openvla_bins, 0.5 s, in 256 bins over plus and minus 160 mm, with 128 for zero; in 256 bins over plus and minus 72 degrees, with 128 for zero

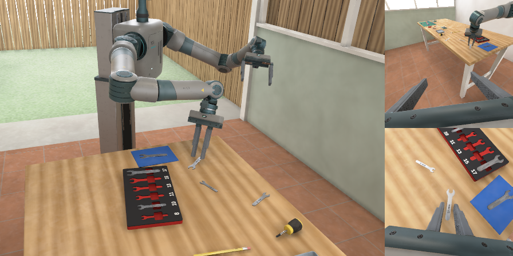R 23 105 1347, -21 98 4, -91 -21 37, 27. L 320 -239 1736, -13 83 -54, -99 -16 0, 128. Camera 692, 4 -91 -42

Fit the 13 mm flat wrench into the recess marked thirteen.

128 129 129 128 128 128 54 128 128 128 128 128 128 255
